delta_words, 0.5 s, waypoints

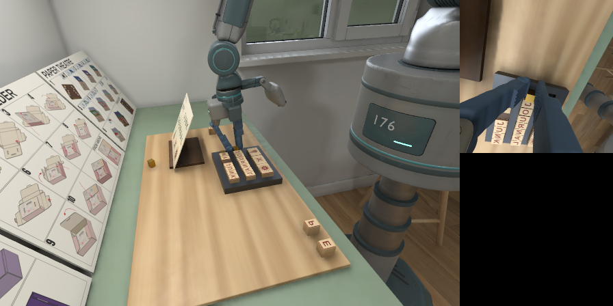R 7 342 617, 10 99 2, 96 -11 24, 13. Base. Camera 381, -2 51 86, 100 4 0

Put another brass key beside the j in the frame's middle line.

R right 4 away 1 open 15 B500500500
